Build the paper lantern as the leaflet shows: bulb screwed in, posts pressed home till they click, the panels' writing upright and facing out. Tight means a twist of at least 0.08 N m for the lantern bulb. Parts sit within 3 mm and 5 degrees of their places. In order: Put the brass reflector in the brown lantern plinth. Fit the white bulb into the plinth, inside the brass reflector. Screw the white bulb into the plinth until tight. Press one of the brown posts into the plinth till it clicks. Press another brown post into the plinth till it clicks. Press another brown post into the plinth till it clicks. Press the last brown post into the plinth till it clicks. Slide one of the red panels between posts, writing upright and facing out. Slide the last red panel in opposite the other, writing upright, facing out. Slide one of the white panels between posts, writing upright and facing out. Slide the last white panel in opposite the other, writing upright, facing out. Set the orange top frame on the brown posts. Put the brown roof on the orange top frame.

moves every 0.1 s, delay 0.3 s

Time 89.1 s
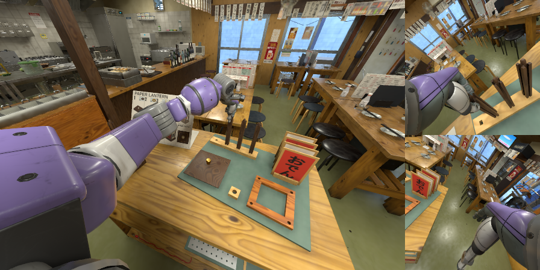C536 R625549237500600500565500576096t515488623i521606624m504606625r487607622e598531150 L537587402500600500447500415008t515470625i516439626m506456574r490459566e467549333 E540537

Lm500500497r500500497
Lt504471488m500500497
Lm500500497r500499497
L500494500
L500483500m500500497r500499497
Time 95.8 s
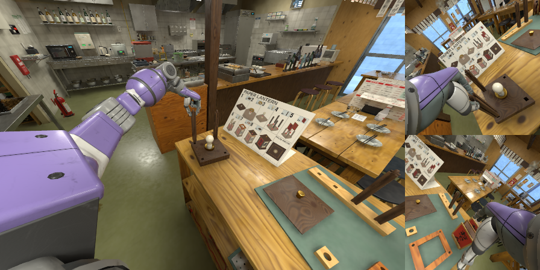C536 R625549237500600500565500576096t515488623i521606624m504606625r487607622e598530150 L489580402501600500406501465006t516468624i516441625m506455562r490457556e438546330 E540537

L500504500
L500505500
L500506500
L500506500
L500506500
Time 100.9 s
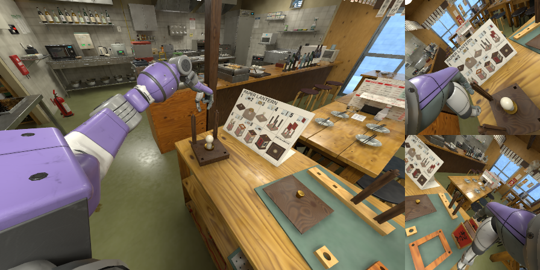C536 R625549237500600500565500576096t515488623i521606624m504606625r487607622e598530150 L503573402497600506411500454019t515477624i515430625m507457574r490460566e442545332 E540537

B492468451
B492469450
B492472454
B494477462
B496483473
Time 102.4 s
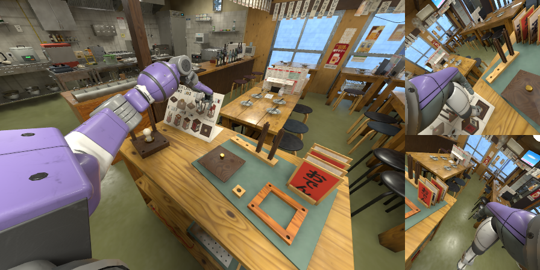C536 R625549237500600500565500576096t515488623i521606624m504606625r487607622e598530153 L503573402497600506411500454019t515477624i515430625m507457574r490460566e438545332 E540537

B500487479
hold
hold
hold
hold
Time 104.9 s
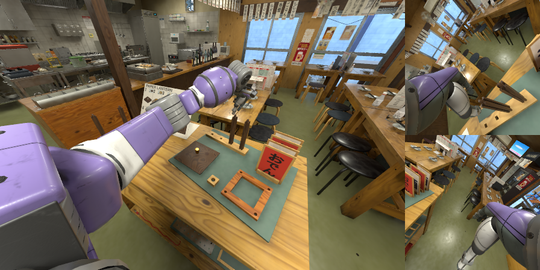C536 R625549237500600500565500576096t515488623i521606624m504606625r487607622e598530150 L543576402481597518433500426019t515477624i515430625m507457574r490460566e477544332 E540537

hold
hold
L500509501
L500517501
L500522500
L500520500
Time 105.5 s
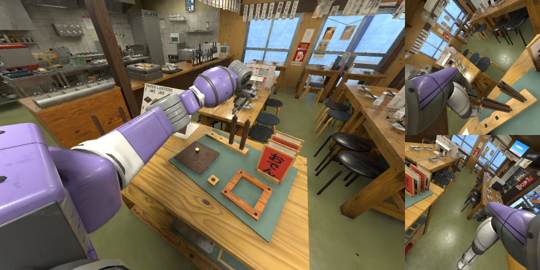C536 R625549237500600500565500576096t515488623i521606624m504606625r487607622e598530150 L543576402481597518433500426019t515477624i515430625m507457574r490460566e477544332 E540537

L499518500
L500514500
L500508500
hold
hold
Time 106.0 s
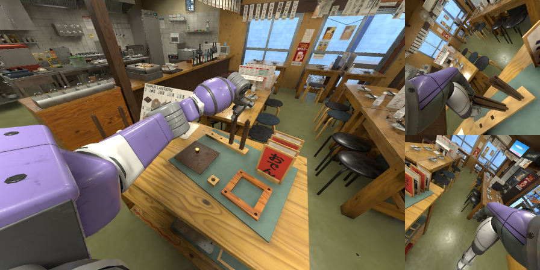C536 R625549237500600500565500576096t515488623i521606624m504606625r487607622e598530150 L543586402481597517433500426019t515477624i515430625m507457574r490460566e477548331 E540537

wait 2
Lt499495500i500504500
hold
Li500505500
Lt500496500i500505500
Lt500496500i500505500
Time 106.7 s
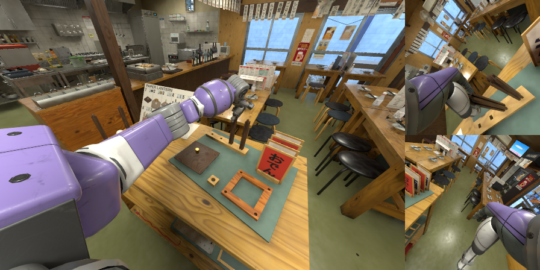C536 R625549237500600500565500576096t515488623i521606624m504606625r487607622e598530150 L543587402481597517433500426014t515474624i515432625m507457574r490460566e476549331 E540537

Lt500496500i500505500
Lt500496500i500505500
Lt501496499i501505499
Lt501488496i502512495m500500498r500500498
Lt502480493i503520492m500500497r500500497
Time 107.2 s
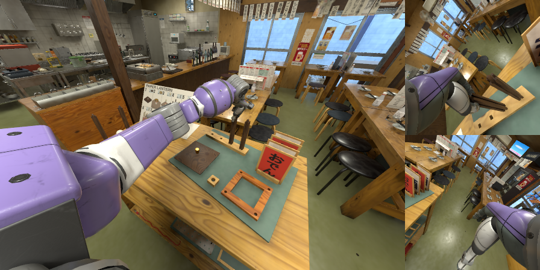C536 R625549237500600500565500576096t515488623i521606624m504606625r487607622e598530150 L543587402481597517433500426007t515470625i515438626m507457574r490460566e476549331 E540537

Lt503478492i504521492m500500497r500500497
Lt503477491i504521491m500500497r500500497
Li504522491m500500497r500500497
Lm500500497
Lt501485495i500515494m500500497r500499497
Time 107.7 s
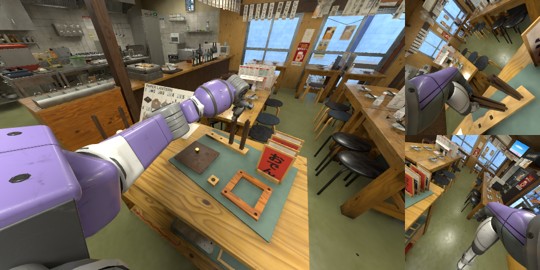C536 R625549237500600500565500576096t515488623i521606624m504606625r487607622e598530150 L543587402481597517433500426005t515468624i517440625m507457570r490459562e476549331 E540537

L500494500t501487496i497513495m500500497
L500483500t502487496m500500497r500499497
L498476500500499500500i502512496m500500497e499486503
L494478500500497500500
L483483501500493500500m500499499r500499499
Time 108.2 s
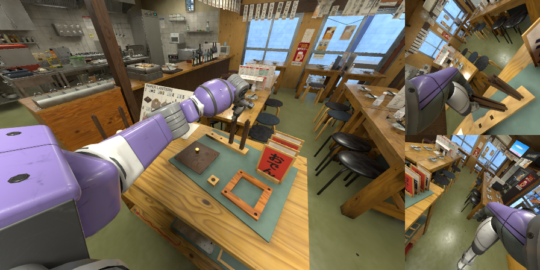C536 R625549237500600500565500576096t515488623i521606624m504606625r487607622e598530150 L543585402481597517433500426006t515469624i516440625m507457565r490458558e477548331 E540537

L470487501499489500500
L457489502500486500500
L450491502500483500500
L446493502500482500500t502485496i501514495m500499499
L446494502499482500500t503482494i502517493
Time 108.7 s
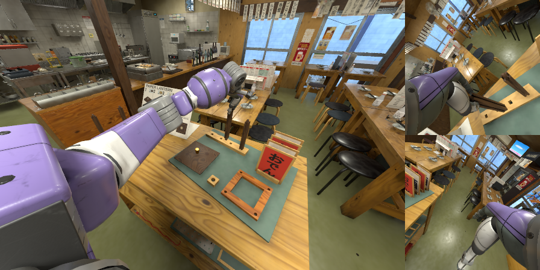C536 R625549237500600500565500576096t515488623i521606624m504606625r487607622e598530150 L531576403479597515445500417006t515468624i516439625m507456563r490457556e468545333 E540537

L445494502499481500500t503479492i503520492
L444496502500481501500t503476491i504522491e467495497
L445496502500482501500t503479493i504519493
L444496502499481501500t502481493i503518493
L445498502499482500500t502487496i501512496r500499499
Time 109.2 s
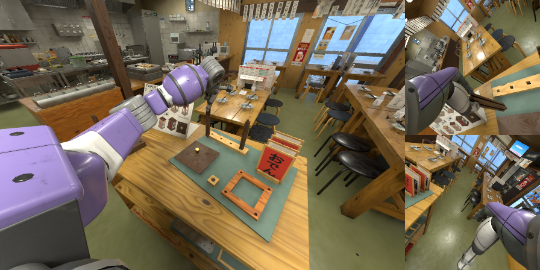C536 R625549237500600500565500576096t515488623i521606624m504606625r487607622e598530150 L502573403475597507475500403006t516468624i516440625m507455562r490457556e449545333 E540537

L444498502500481500500
L445498502500482500500i502513496
L444498502500482501500
L444498502500481501500
L444499502500481500500
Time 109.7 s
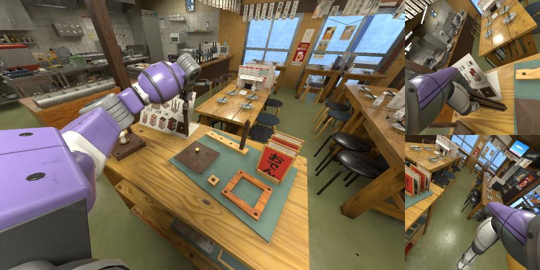C536 R625549237500600500565500576096t515488623i521606624m504606625r487607622e598530150 L476572404475597499506500400006t516468624i515439625m507455562r490456555e437543331 E540537

L444499502500481500500
L445500502500482500500
L444501502500482501500
L445501502500482501500
L445502502500481500500
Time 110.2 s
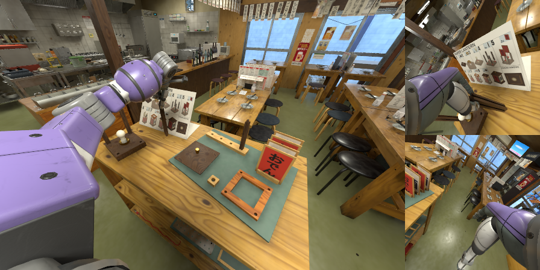C536 R625549237500600500565500576096t515488623i521606624m504606625r487607622e598530150 L446571405477597490539500408006t516468624i515439625m507455562r490456555e426541327 E540537

L445503502500482500500
L450505501500484501500t501485495i503517494r500500501e498495500
L461507501500487501500t501482493i503520492
L475510501500491500500t502478492i504522491
L487513501500495500500t502482494i504519493
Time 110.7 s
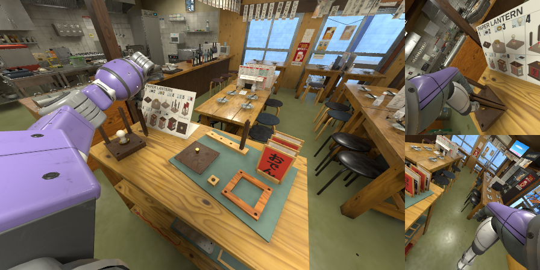C536 R625549237500600500565500576096t515488623i521606624m504606625r487607622e598530150 L417572406481597483567500426006t516468624i515439625m507455562r490456555e422539325 E540537

L496513501t502483495i503517494
L500510500t501488496i501513495
L500507500
L500506500
L500505500i502513496
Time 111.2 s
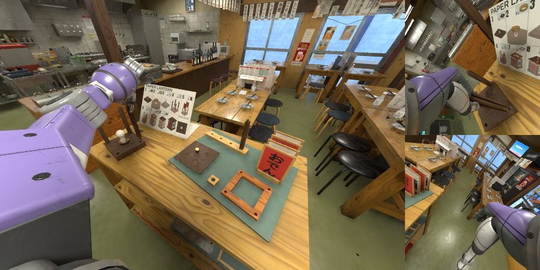C536 R625549237500600500565500576096t515488623i521606624m504606625r487607622e598530150 L408577406483597480575499434006t515468624i517439625m507455562r490456556e423539325 E540537

hold
hold
hold
hold
hold
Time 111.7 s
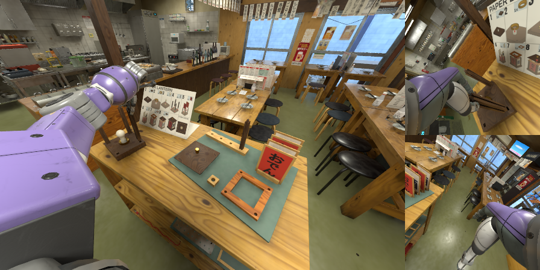C536 R625549237500600500565500576096t515488623i521606624m504606625r487607622e598530150 L408580406483597480575500434006t515468624i516439625m507455562r490456556e422540325 E540537

hold
L500501500501501500500
hold
L500502499502502500500
hold
